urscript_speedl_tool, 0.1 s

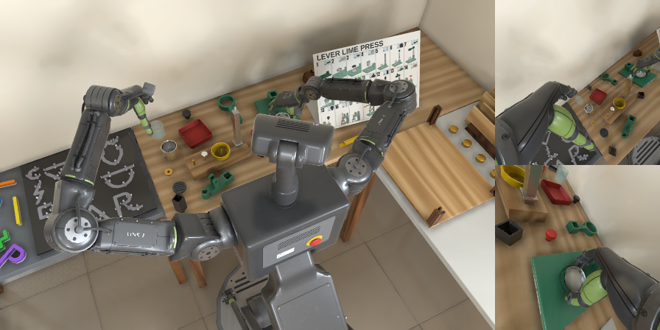R 101 1270 1071, 0 100 1, -90 -1 43, 57, tips 15 10 124, 24 82 125, 6 82 125, -10 42 56, -22 41 51. L -296 897 773, 26 97 4, 15 0 -99, 96, tips 15 12 123, 21 -106 124, 4 -106 125, -13 -107 122, -28 -104 102. Base. Camera 1309, -2 83 56, 100 3 0

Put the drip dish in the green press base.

speedl(in_tool([0.000, -0.004, -0.062, 0.00, 0.00, 0.00]), a=5) # right
rq_move(43) # right
set_thumb([0.000, 0.000, 0.000]) # right
set_index([0.000, 0.000, 0.000]) # right
set_middle([0.000, 0.000, 0.000]) # right
set_ring([0.000, -0.001, 0.022]) # right
set_little([0.005, -0.006, 0.021]) # right
speedl(in_tool([0.000, 0.000, 0.000, 0.00, 0.00, 0.00]), a=5) # left
rq_move(0) # left
set_thumb([0.000, 0.000, 0.000]) # left
set_index([0.000, 0.000, 0.000]) # left
set_middle([0.000, 0.000, 0.000]) # left
set_ring([0.000, 0.000, 0.000]) # left
set_little([0.000, 0.000, 0.000]) # left
set_base([0.000, 0.000, 0.00])
